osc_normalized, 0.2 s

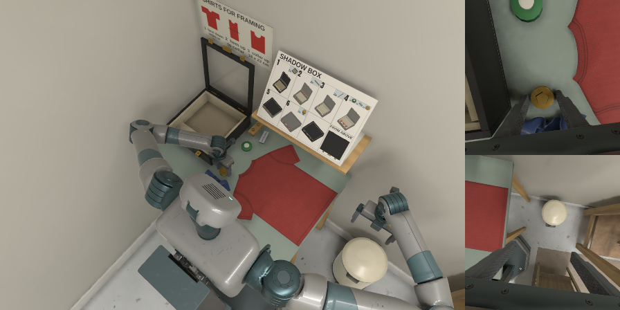R 480 -376 279, 0 0 -100, 1 -100 0, 128. L 421 343 15, 0 0 -100, -1 -100 0, 61. Base. Camera -76 -301 1565, 33 37 -87, 63 -77 -9

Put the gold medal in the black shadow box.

[0.000, 0.000, 0.000, 0.000, 0.000, 0.000, -1.00, 0.000, 0.000, 0.000, 0.000, 0.000, 0.000, 0.05, 0.000, 0.000, 0.000]
